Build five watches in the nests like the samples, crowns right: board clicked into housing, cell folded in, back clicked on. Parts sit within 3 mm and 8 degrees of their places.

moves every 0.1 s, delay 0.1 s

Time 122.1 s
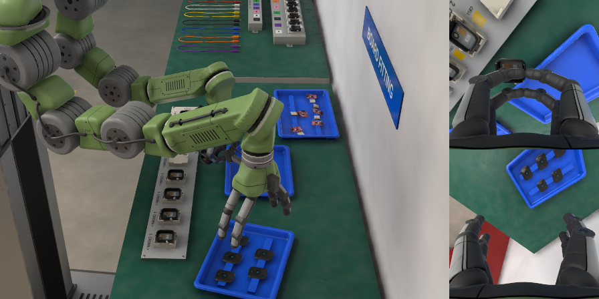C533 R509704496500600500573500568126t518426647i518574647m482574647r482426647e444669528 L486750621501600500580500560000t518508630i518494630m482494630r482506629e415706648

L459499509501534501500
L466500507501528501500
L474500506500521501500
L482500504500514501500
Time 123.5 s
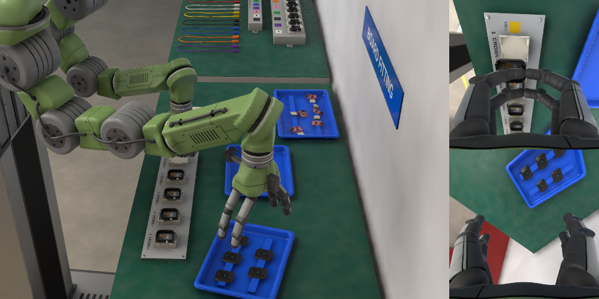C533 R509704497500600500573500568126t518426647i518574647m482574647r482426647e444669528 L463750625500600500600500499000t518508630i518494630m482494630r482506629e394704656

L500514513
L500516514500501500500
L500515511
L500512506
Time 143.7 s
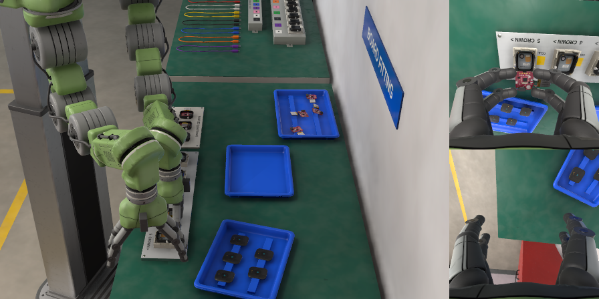C533 R454720490500600500599500513126t518426647i518574647m482574647r482426647e419685553 L460750548500600500501500600023t518520630i518481630m482481631r482520631e444698623

hold
L496503502
L493508502500501499500
L490511503
L489513503
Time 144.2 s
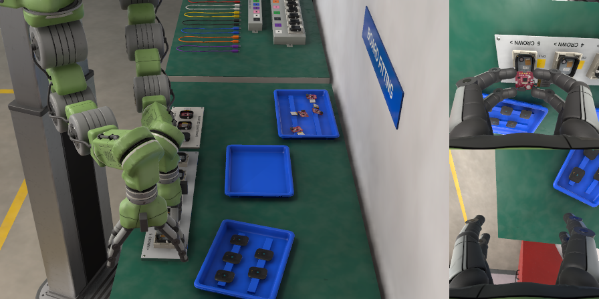C533 R454720490500600500599500513126t518426647i518574647m482574647r482426647e419685553 L459752548501600500501500600023t518520630i518481630m482481631r482520631e443699623

L492512502
L497510502
L499507501
L499506502
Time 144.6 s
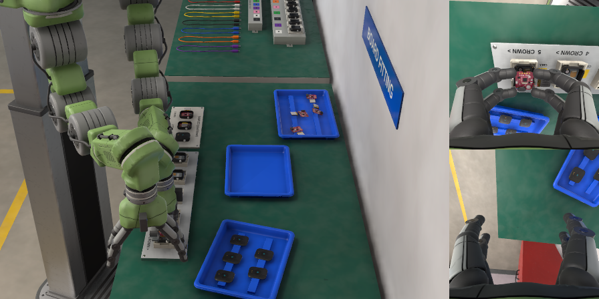C533 R454720490500600500599500513126t518426647i518574647m482574647r482426647e419685553 L456757548501600500502500600023t518520630i518481630m482481631r482520631e442701624

hold
hold
hold
Lt500498499i500504498m500504498r500495498
Lt500500501i500501500m500501500r500499500
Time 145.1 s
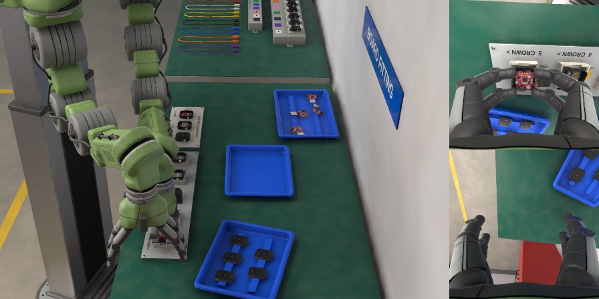C533 R454720490500600500599500513126t518426647i518574647m482574647r482426647e419685553 L456759548501600500502500600023t518520630i518481630m482481631r482520631e442702625

Lt500501500i500499500m500499500r500501500
Lt500502500i500498500m500498500r500502500
Lt500503500i500497500m500497500r500503500
Lt500507500i500492500m500492500r500508500
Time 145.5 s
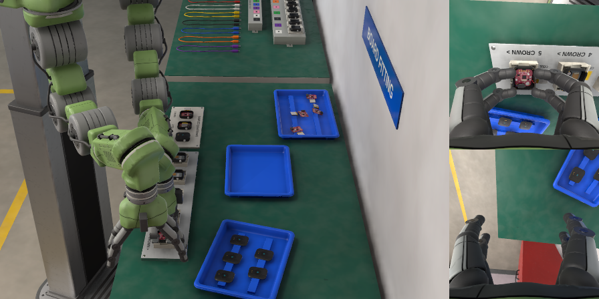C533 R454720490500600500599500513126t518426647i518574647m482574647r482426647e419685553 L456759548501600500502500600026t518522631i518480630m482480631r482521631e442702625

hold
hold
hold
hold
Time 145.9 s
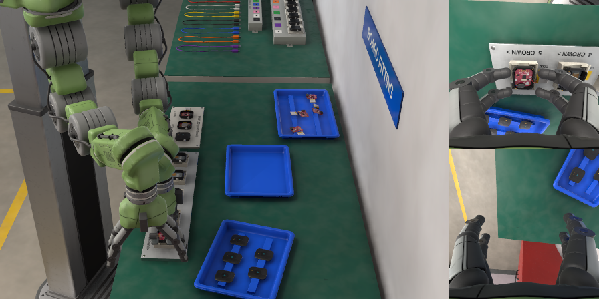C533 R454720490500600500599500513126t518426647i518574647m482574647r482426647e419685553 L456759548501600500502500600039t518528631i518472631m482472631r482528631e442702625

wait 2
L500496501
L500489502
L502484506
L507482513500499499500
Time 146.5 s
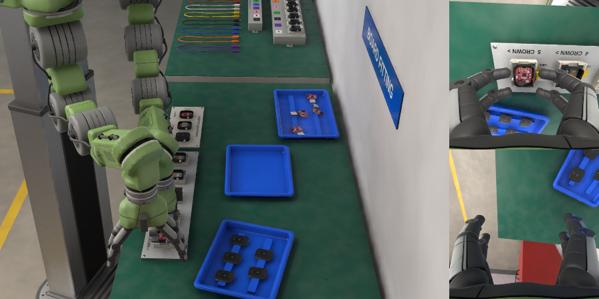C533 R454720490500600500599500513126t518426647i518574647m482574647r482426647e419685553 L456756549501600500502500600040t518528631i518472631m482472631r482528631e442701624

L514486522501497498500
L521493532501496497500
L526499541501495496500
L529500546501494496500
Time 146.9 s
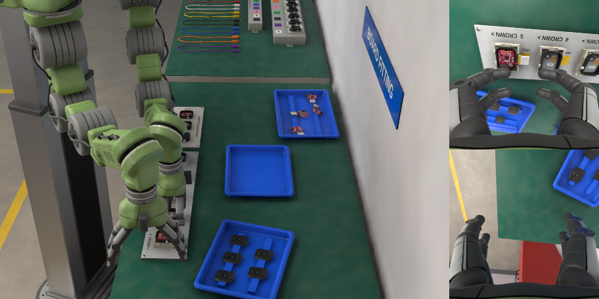C533 R454720490500600500599500513126t518426647i518574647m482574647r482426647e419685553 L463751559504600500497500600040t518528631i518472630m482472631r482528631e443707630

L530500547502493495500
L531500548502493495500
L531500548502494495500
L531500548502494495500
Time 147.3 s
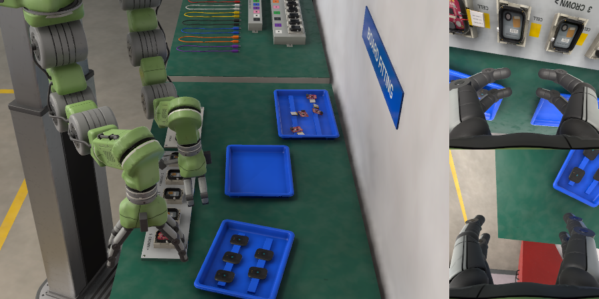C533 R454720490500600500599500513126t518426647i518574647m482574647r482426647e419685553 L477751580510599502487500599040t518528631i518472630m482472631r482528631e446717645

L532500548502494495500
L532500548503494496500
L531500548503493496500
L531500548503493495500
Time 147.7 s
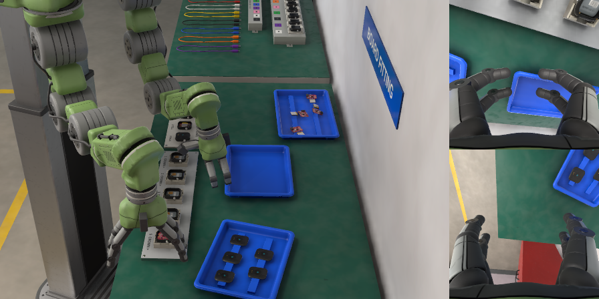C533 R454720490500600500599500513126t518426647i518574647m482574647r482426647e419685553 L491751600516599505478499598040t518528631i518472630m482472631r482528631e447720658

L532500548503494495500
L532500548503494495500
L531500547502494495500
L531500547503494495500
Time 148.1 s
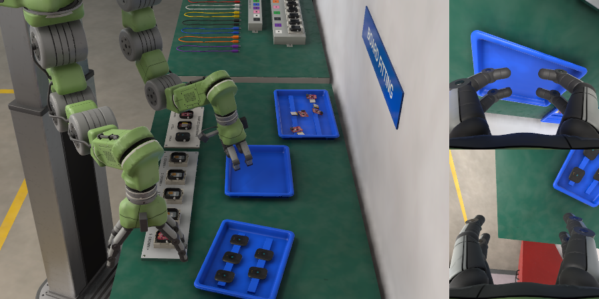C533 R454720490500600500599500513126t518426647i518574647m482574647r482426647e419685553 L504751621522597510469498595040t518528631i518472630m482472631r482528631e447723669

L531501548503493496500
L531500548503493496500
L531500547503494495500
L532500547503494495500
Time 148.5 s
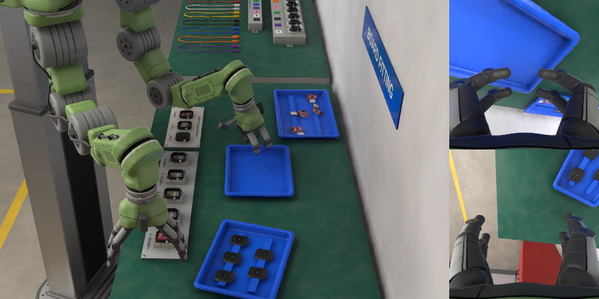C533 R454720490500600500599500513126t518426647i518574647m482574647r482426647e419685553 L518751642526595515460497592040t518528631i518472630m482472631r482528631e448725676

L531500547503494496500
L531500547503494496500
L532499547503494495500
L532499548503494495500
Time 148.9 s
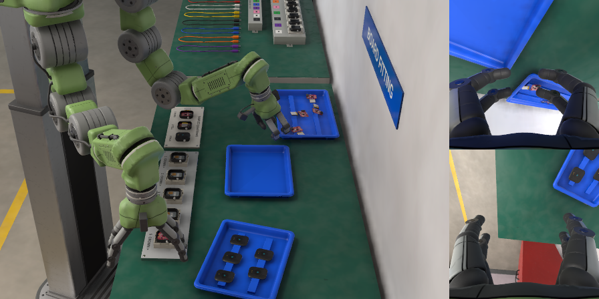C533 R454720490500600500599500513126t518426647i518574647m482574647r482426647e419685553 L532752662530593521451496587040t518528631i518472630m482472631r482528631e451727680

L531499547503494496500
L531500547504494496500
L531500547504494496500
L532500547504494496500
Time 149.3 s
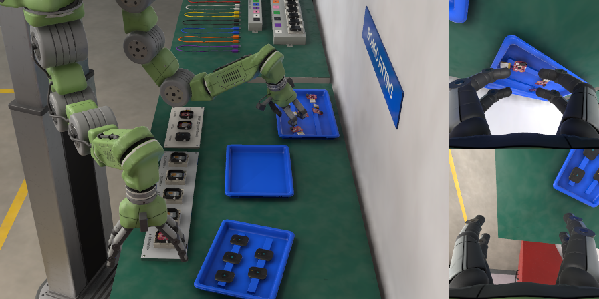C533 R454720490500600500599500513126t518426647i518574647m482574647r482426647e419685553 L545752683533590529444494582040t518528631i518472630m482472631r482528631e456727684

L532499547503494495500
L532499547503494495500
L530499545504494496500
L528500541504494497500
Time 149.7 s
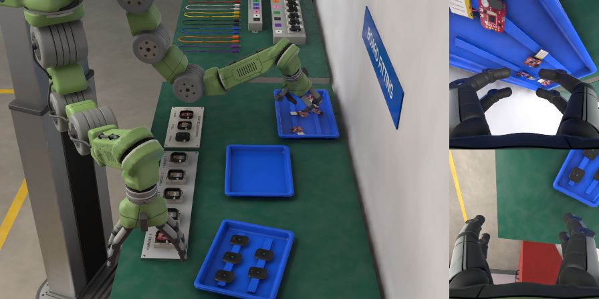C533 R454720490500600500599500513126t518426647i518574647m482574647r482426647e419685553 L559751704534587536436494576040t518528631i518472630m482472631r482528631e465725688

L524500535503495497500
L519499529502497497500
L514499521501498498500
L509499513501498498500
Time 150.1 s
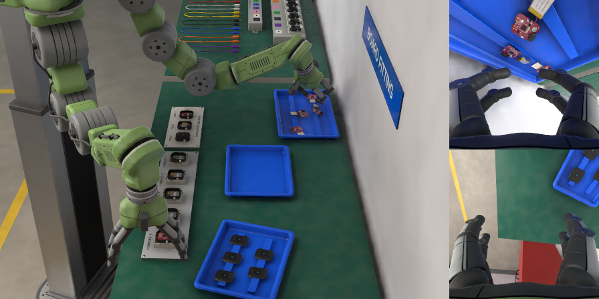C533 R454720490500600500599500513126t518426647i518574647m482574647r482426647e419685553 L569752718535584541431493572040t518528631i518472630m482472631r482528631e473722692

L504499507
hold
hold
hold
hold
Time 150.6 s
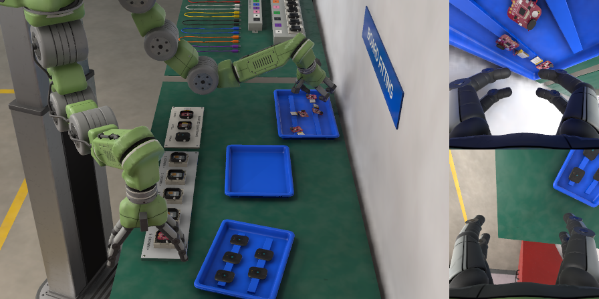C533 R454720490500600500599500513126t518426647i518574647m482574647r482426647e419685553 L571751721535583542430494571040t518528631i518472630m482472631r482528631e475721693

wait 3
L499500500
hold
hold
L499499500
hold
L499499500500501500500t500502500i500498500m500498500r500502499
L501500501501505501500t500506503i500492504m500492504r500507504
L503499501502511501500t500509509i500487512m500487512r500512512
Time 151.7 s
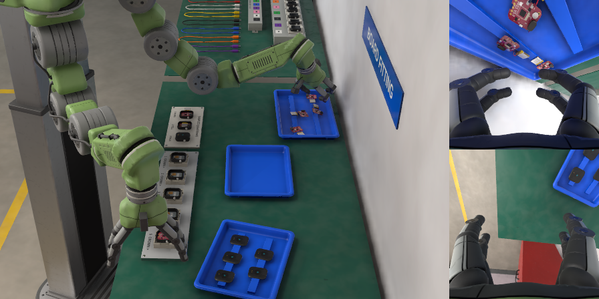C533 R454720490500600500599500513126t518426647i518574647m482574647r482426647e419685553 L571752720536583542431493572041t518529631i518471631m482471631r482529631e474721693

L506499501503519502500t500513514i500487514m500487514r500513514
L508498502504526503500t500509511
L510498502505531503500
L510498501505532502500m500500501r500500501
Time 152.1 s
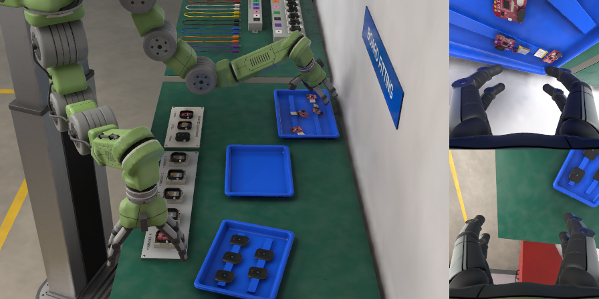C533 R454720490500600500599500513126t518426647i518574647m482574647r482426647e419685553 L574751721544583534458486590069t518542645i518457645m482457645r482544645e473722694

L508499501504528501500
L506499502504522500500
L504499501503515500500
L503499500501509500500
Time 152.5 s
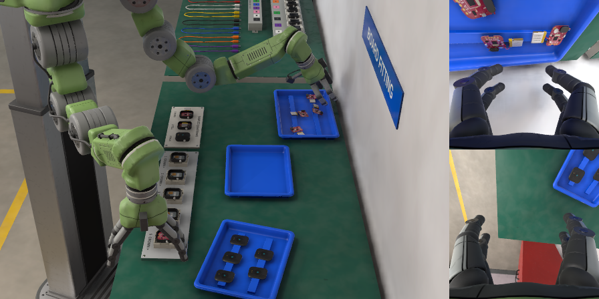C533 R454720490500600500599500513126t518426647i518574647m482574647r482426647e419685553 L578751721553582520495480598069t518543645i518457645m482457645r482543645e472722698

L501499501500504500500
L499499501500501500500
hold
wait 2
L499506500
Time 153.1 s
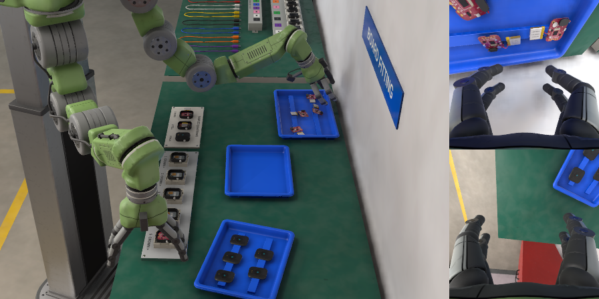C533 R454720490500600500599500513126t518426647i518574647m482574647r482426647e419685553 L579751721554582517500479598069t518543645i518457645m482457645r482543645e472722698

L500512500
L500514500
L499513501
L499511501
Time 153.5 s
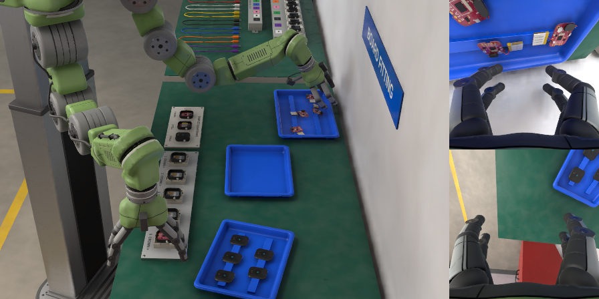C533 R454720490500600500599500513126t518426647i518574647m482574647r482426647e419685553 L579755720554582517500479598069t518543645i518457645m482457645r482543645e471723698

L499508500
L497504500
L494501501
L492501501
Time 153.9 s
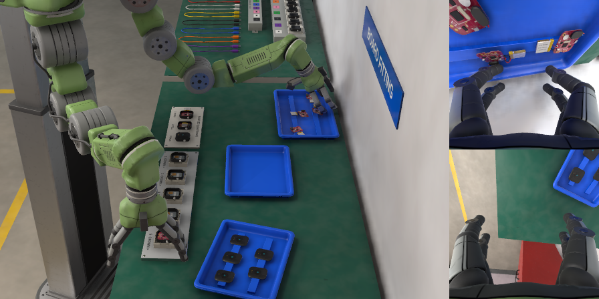C533 R454720490500600500599500513126t518426647i518574647m482574647r482426647e419685553 L579758720554582517500479598068t518543645i518458645m482457645r482543645e470724698

L492501501
L493501501
L494501501
L496501501500500500500i500498500
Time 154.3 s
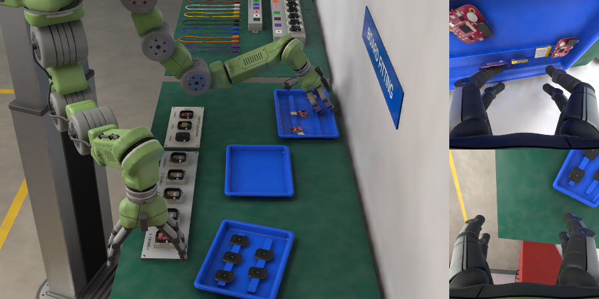C533 R454720490500600500599500513126t518426647i518574647m482574647r482426647e419685553 L576758720555582517500479598068t518543645i518458645m482457645r482543645e468725698

hold
L500497500
L501492500
L502490500
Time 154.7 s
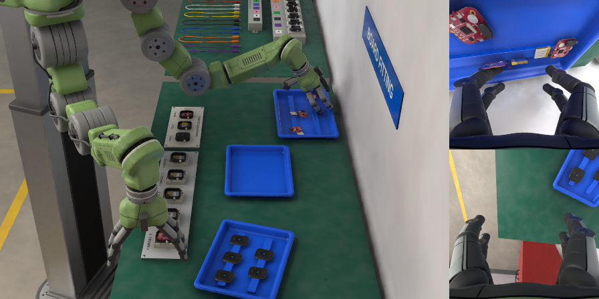C533 R454720490500600500599500513126t518426647i518574647m482574647r482426647e419685553 L576758720555582517500479598069t518543645i518457645m482457645r482543645e467725698

L502492501i500500501
Li500501500
L500498501i500501500
hold
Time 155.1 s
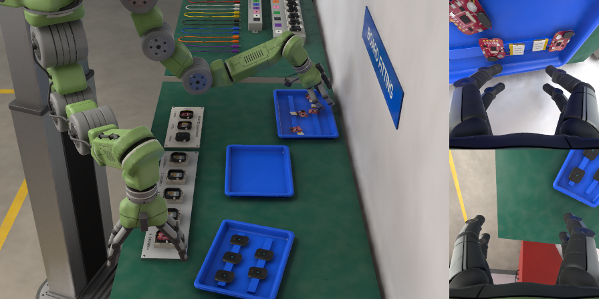C533 R454720490500600500599500513126t518426647i518574647m482574647r482426647e419685553 L577755720554582517500479598070t518543645i518456646m482457645r482543645e469724698

hold
L498499499499499502500t500498496i500503496m500503496r500497496
L497499497498499504500t500493492i500508489m500509489r500491489
L495500496497498508500t500489487i500512486m500512486r500488486
L494501495496497511500t500489489i500511489m500511489r500489489
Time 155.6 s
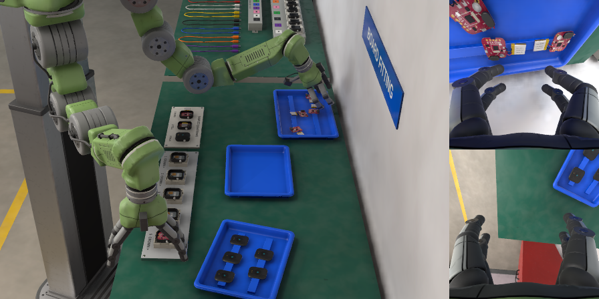C533 R454720490500600500599500513126t518426647i518574647m482574647r482426647e419685553 L576755720552584517500481598062t518540642i518461641m482461641r482539641e470723698

L493500493495497514500t500493493i500509495m500509495r500491495
L492501491495497516500i500502498m500502498r500498498
L492500490494497517500t500497499i500503500m500503500r500497500
L491501491493498517500t500501503i500503499m500503499r500497499
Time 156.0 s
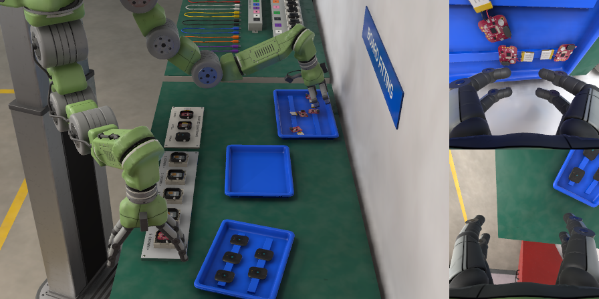C533 R454720490500600500599500513126t518426647i518574647m482574647r482426647e419685553 L573756716534593512499487599039t518529631i518473631m482473631r482527631e478718699

L492501492494498516500t500504504i500507498m500507498r500493498
L493501493495499514500t500501499i500501500m500501500r500499500
L494500494496499511500t500496497
L494500496497499509500t500493496i500502500m500502500r500498500
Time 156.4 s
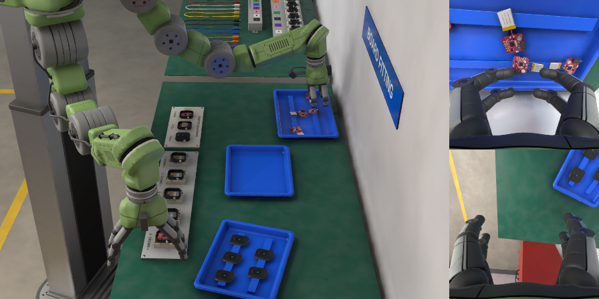C533 R454720490500600500599500513126t518426647i518574647m482574647r482426647e419685553 L569757712510599504498496600037t518531633i518477629m482477630r482523629e487709700

L496500497497500506500t500497499i500498500m500498500r500502500
L498499498498500504500
L498499500
hold
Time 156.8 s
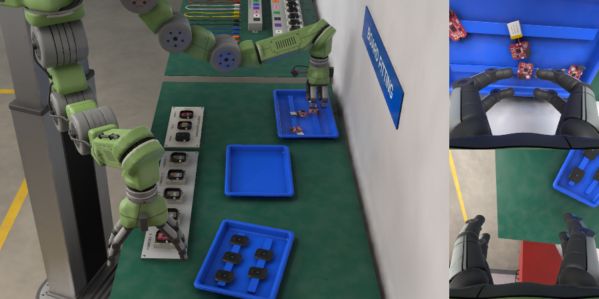C533 R454720490500600500599500513126t518426647i518574647m482574647r482426647e419685553 L567757710500600500497500600033t518525630i518475630m482475630r482525630e491705700

hold
hold
hold
L498504501500505500500
L497509501500510500500
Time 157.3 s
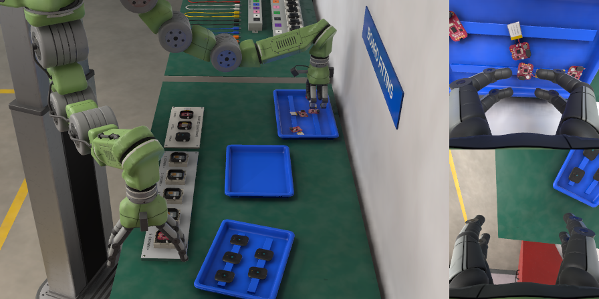C533 R454720490500600500599500513126t518426647i518574647m482574647r482426647e419685553 L567757710500600500497500600035t518525630i518474630m482474630r482526630e491705700

L496513501500509499500
L497514502500507499500
L498513501
L499509501
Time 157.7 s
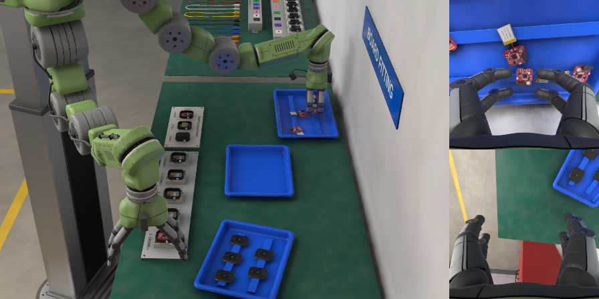C533 R454720490500600500599500513126t518426647i518574647m482574647r482426647e419685553 L566763711500600500510500599035t518525630i518474630m482474630r482526630e490707700

L499504500
hold
hold
hold
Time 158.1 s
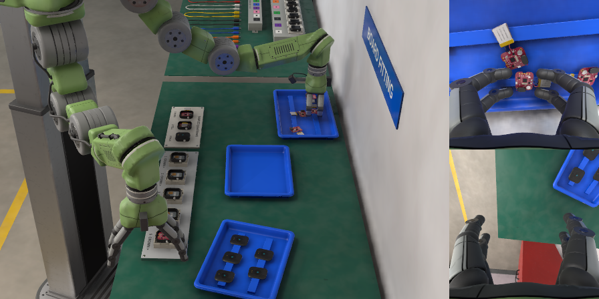C533 R454720490500600500599500513126t518426647i518574647m482574647r482426647e419685553 L566765711500600500511500599035t518525630i518474630m482474630r482526630e490708700

Lt500495500i500505500m500505500r500495500
L499500501i500510500m500510500r500490500
Li500504500m500505500r500496500
Lt500498500i500505500m500505500r500495500
Lt500502500i500501499m500501499r500498499
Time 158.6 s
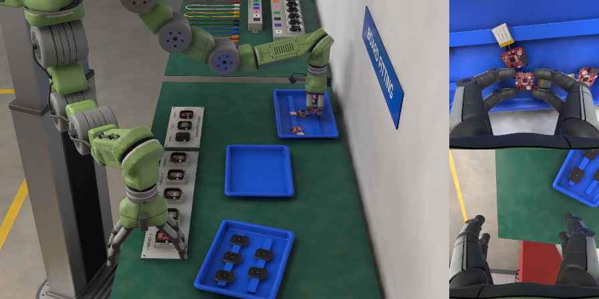C533 R454720490500600500599500513126t518426647i518574647m482574647r482426647e419685553 L566765711501600500511500599024t518521630i518480630m482480631r482520631e490708700

Lt500500499i500505498m500505498r500495498
L499496500r500495498
L499489500m500505498
L499480500t500498499i500505498m500506497r500494497
